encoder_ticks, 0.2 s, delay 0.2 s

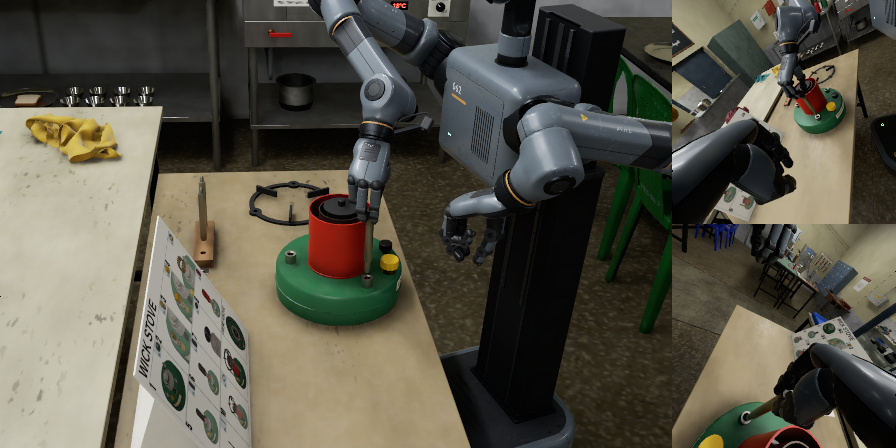R joints 115 41 -94 122 73 -46 69, 430 162 235, 0 0 -100, 65 76 -1, 5, tips 17 34 124, 24 55 125, 6 57 125, -14 43 56. L joints 106 128 -92 110 137 -82 -54, 401 453 315, 1 0 -100, -51 86 -1, 10, tips 16 -34 124, 25 -60 125, 6 -59 125, -13 -40 66. Torso joints 576. Camera 1021 1336 976, -35 -79 -51, -92 38 4
3356,2515,978,3440,2879,1525,2832,5,17,34,124,24,55,125,6,57,125,-14,43,56,3259,3503,1003,3297,3608,1119,1431,10,16,-34,124,25,-60,125,6,-59,125,-13,-40,66,576

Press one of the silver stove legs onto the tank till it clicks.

3341,2510,965,3452,2824,1529,2868,0,18,50,118,23,45,121,6,49,121,-13,43,56,3259,3503,1003,3297,3608,1119,1431,10,16,-34,124,24,-60,125,6,-59,124,-13,-40,66,576
